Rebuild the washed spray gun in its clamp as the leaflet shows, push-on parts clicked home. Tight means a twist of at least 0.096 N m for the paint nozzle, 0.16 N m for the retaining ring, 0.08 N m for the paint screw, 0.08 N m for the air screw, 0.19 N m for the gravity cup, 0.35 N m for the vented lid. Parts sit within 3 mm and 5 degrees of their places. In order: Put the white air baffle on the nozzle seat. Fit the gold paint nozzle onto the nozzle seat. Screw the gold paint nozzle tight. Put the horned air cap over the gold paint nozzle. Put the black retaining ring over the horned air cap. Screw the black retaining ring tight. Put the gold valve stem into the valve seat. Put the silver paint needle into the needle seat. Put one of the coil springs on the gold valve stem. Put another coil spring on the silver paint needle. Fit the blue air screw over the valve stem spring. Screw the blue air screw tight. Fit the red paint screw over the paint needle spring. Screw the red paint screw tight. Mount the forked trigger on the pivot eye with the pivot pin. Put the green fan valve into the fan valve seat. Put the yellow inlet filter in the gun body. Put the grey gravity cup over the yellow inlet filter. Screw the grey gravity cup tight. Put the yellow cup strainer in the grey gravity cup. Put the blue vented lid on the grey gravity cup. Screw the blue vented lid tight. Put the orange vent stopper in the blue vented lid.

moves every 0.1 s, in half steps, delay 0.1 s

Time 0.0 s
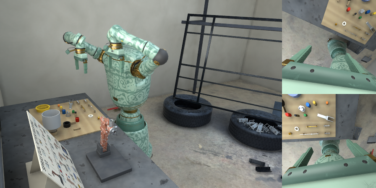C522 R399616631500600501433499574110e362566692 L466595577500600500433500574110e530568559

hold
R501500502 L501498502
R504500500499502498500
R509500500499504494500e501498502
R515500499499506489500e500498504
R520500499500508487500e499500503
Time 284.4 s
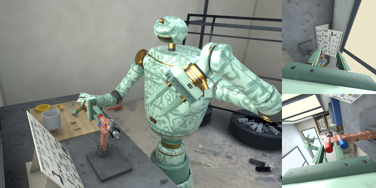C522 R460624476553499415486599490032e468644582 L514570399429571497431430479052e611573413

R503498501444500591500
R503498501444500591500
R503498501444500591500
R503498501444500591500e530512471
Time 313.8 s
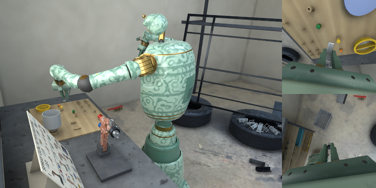C522 R500612729470594516547500588010e586580725 L379648589504592539400503503017e433600523

L491468428530520502500
L495472448531520504500
L497478465530516505500
L498486483517510502500
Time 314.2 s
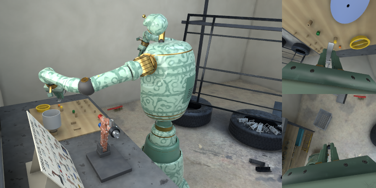C522 R500612729470594516547500588010e586580725 L377641577509581558402498518017e437600513

hold
hold
hold
R502498499
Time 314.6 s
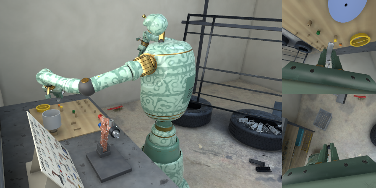C522 R500612729470594516547500588010e586580725 L377641576510580559402498519017e437600513

R502488499e500492500 L502488499501500502500e503486496
R502470499e499480498 L502470499e503464496
R504456498e499470498 L501454497e503448501
R504450498e496466497 L501448497e502444504
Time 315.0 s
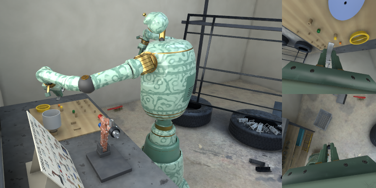C522 R500606729470594516547500588010e586576724 L377635576510580560402497519017e437593512

R500450500e496464497 L500448500e502444504
R498458501e496466497 L500458500e502452504
R500466500e499470498 L500468500e503458505
R500478500e503470496 L500480500e502462508
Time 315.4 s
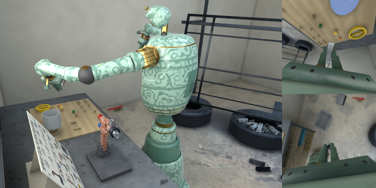C522 R500596729470594516547500588010e585568724 L377626576510580560402498519017e437582513

R500492500 Le501478506
hold
hold
hold
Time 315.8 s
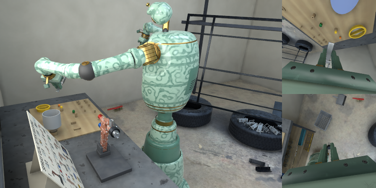C522 R500596729470594516547500588010e585566724 L377625576510580560402498519017e438579514

hold
R502498499 B499501502
B493505511
B485511525
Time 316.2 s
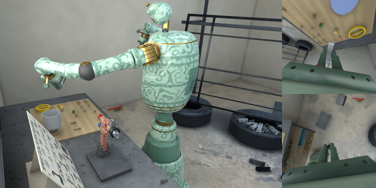C522 R498596728470594515546500589010e584566723 L378625573509580559402498518017e439579511

B477517539
B471522549
B466525556
B464526560
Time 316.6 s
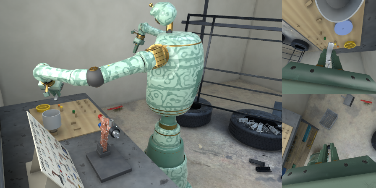C522 R486596705468594511533500594010e572566713 L388625534500580560400498504017e458579483

B465525559
B468523554
B473520545
B481515532
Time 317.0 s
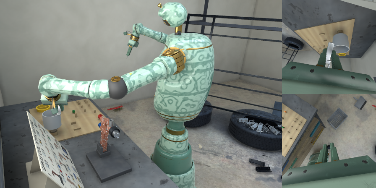C522 R477595677467594506517499599010e559566700 L408625494490579560401497488017e484579455

B489509518
B495505509
B495508513
B491515525
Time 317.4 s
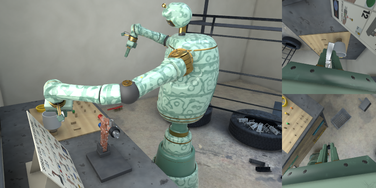C522 R473596670467594504512500599010e555566695 L414625484488580559401498483017e493579446

B485522537
B481528546
B478533553
B477535556
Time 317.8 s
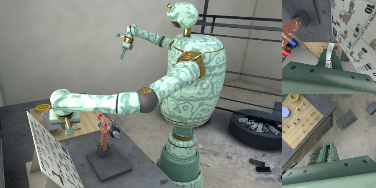C522 R466596643466594500499500600010e543566679 L432625449480580557405498470017e515579424

B477534556
B478532553
B481528545
B486522535
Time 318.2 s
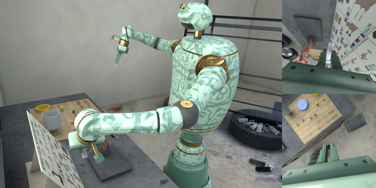C522 R462595610467594495483500599010e532566659 L459625414471579553411497455017e544579403

B491514523
hold
hold
hold
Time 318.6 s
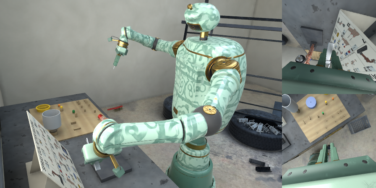C522 R461596602467594493479500598010e530566654 L466625406469580552413497452017e552579398

hold
hold
hold
hold
